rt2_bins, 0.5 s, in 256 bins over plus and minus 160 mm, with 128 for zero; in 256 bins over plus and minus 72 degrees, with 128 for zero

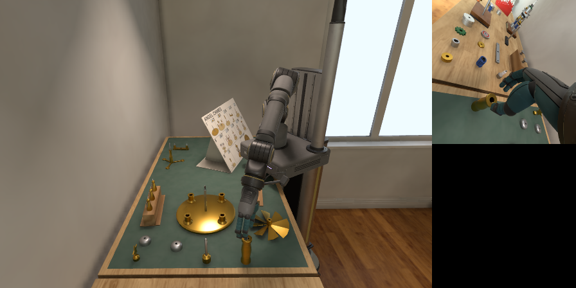R 493 387 921, 0 0 -100, 87 49 0, 38, tips 12 14 104, 20 65 105, 5 64 105. Base. Camera 831 808 1414, -46 -79 -40, -86 50 -1

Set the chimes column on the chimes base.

0 126 127 100 128 128 128 148 128 131 128 128 126 128 128 126 128 128 128 128
